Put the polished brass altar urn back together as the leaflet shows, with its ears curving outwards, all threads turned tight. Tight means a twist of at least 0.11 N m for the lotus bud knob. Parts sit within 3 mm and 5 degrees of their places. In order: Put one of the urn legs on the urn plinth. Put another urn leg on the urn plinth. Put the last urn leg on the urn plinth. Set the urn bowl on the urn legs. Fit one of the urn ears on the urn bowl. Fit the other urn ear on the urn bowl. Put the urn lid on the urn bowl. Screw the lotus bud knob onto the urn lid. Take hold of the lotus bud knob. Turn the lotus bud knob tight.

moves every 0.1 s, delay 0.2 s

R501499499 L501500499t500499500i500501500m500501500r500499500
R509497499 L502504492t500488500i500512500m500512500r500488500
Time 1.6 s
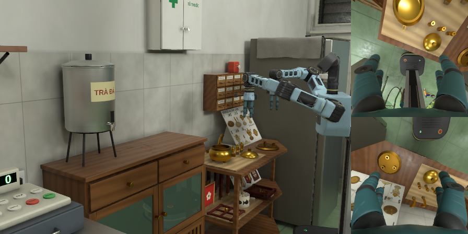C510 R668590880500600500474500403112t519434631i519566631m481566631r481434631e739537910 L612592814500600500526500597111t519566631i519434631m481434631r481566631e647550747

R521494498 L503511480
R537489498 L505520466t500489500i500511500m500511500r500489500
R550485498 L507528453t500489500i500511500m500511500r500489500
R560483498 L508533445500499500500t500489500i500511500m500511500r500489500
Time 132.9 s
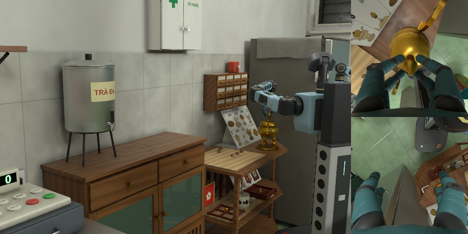C510 R773579873500600500407500464112t519434631i519566631m481566631r481434631e836561850 L669610916500600500599500512027t519522631i519479631m481479631r481521631e631565850

L500497499t500498500
L500487498
L500473498
L499458494
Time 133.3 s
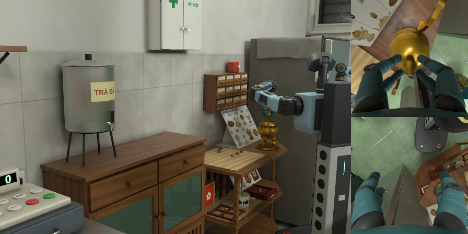C510 R773579873500600500407500464112t519434631i519566631m481566631r481434631e836561850 L669609916500600500599500512028t518522631i519477631m481478631r481522631e631565850

L499448489
L499446481
L499449475e495469487
L499458474e493469484
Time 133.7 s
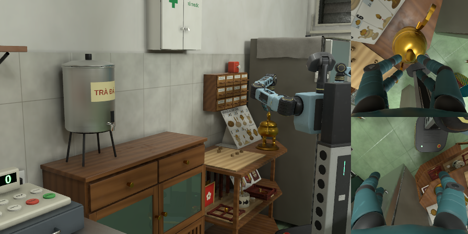C510 R773579873500600500407500464112t519434631i519566631m481566631r481434631e836561850 L669595914500600500599500512028t519522631i519477631m481478631r481522631e632559849

L498467476e494471484
L498479484e496481488
hold
L499495496
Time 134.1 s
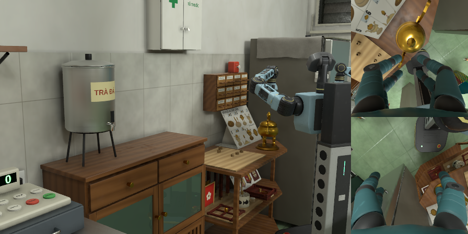C510 R773579872500600500407500464112t519434631i519566631m481566631r481434631e835561850 L669583907500600501599500512028t519522631i519477631m481478631r481522631e630550844

hold
hold
hold
hold
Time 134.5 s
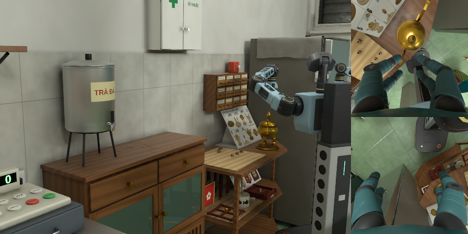C510 R773579873500600500407500464112t519434631i519566631m481566631r481434631e835561850 L669582906500600500599500512028t519522631i519477631m481478631r481522631e630549843

hold
hold
hold
hold
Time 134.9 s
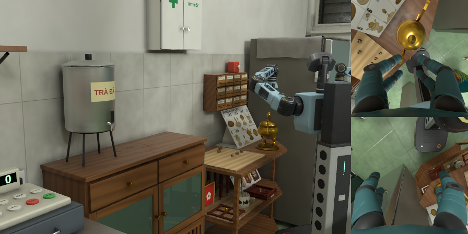C510 R773579873500600500407500464112t519434631i519566631m481566631r481434631e835561850 L669582906500600500599500512028t519522631i519477631m481478631r481522631e630549843

hold
hold
hold
hold
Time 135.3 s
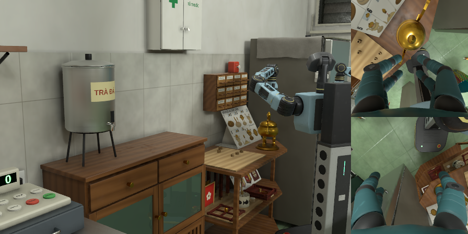C510 R773579873500600500407500464112t519434631i519566631m481566631r481434631e835561850 L669582906500600500599500512028t519522631i519477631m481478631r481522631e630549843

done
